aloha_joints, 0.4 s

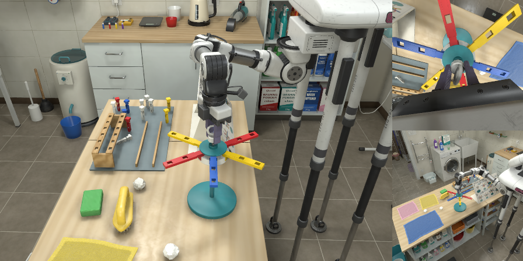R joints -2 106 -78 90 -74 102 -111, 586 398 1135, 0 0 -100, -44 90 0, 31. Torso joints 686. Base. Camera 685 1244 1741, -5 -82 -57, -100 6 -1
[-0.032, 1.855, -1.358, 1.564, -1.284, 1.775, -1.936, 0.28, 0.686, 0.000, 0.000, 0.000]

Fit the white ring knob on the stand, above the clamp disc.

[-0.029, 1.840, -1.371, 1.577, -1.296, 1.760, -1.933, 0.00, 0.686, 0.000, 0.000, 0.000]
